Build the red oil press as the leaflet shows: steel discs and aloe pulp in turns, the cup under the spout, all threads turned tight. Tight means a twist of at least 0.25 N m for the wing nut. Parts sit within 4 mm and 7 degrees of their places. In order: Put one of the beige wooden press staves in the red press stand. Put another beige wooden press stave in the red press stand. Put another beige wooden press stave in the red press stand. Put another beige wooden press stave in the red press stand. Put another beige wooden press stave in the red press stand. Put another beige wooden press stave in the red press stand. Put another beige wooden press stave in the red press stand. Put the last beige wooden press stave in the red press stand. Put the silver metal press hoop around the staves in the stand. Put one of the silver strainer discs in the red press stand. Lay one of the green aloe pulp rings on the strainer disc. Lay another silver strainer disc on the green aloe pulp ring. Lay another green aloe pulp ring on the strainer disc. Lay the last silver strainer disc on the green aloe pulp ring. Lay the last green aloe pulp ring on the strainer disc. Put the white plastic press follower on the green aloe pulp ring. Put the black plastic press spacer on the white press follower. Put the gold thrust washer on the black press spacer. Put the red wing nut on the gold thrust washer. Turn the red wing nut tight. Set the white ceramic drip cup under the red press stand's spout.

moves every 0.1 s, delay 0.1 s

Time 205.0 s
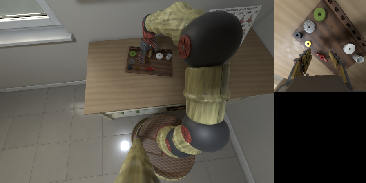C569 R514665381501600499577500564070e537544294

R448511522500509501500
R455510519500509501500
R466511514501507502500
R477513509501505502500
R489513504
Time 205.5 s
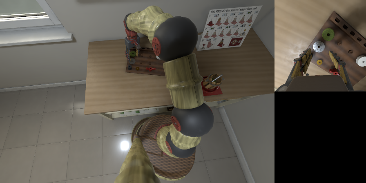C569 R494671390500600499584500554070e528553302

R496511502
R501506500
hold
hold
hold
